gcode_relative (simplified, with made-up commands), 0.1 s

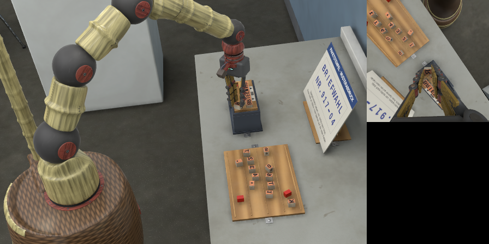R 670 151 164, -1 -1 -100, -53 85 -1, 21. Camera 6 -1232 1385, 24 73 -64, 90 -41 -13

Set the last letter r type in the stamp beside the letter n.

G91 G1 X7.0 Y12.7 Z-1.8 A-0.1 B-0.4 C8.5 S13.5
